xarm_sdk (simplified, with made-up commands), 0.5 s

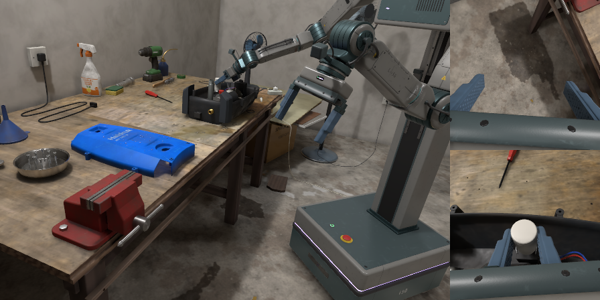R 470 -751 719, 54 -54 -64, -71 -71 0, 30. L 671 239 856, 44 0 -90, 23 -97 11, 110. Camera 1095 789 1087, -37 -83 -41, -92 38 8
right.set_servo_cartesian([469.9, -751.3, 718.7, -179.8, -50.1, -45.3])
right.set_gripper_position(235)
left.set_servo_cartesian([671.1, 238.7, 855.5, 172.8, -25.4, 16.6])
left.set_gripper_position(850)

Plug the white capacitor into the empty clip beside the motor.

right.set_servo_cartesian([469.0, -749.5, 713.9, -179.6, -49.7, -45.4])
right.set_gripper_position(3)
left.set_servo_cartesian([670.8, 238.0, 856.4, 172.8, -25.4, 16.6])
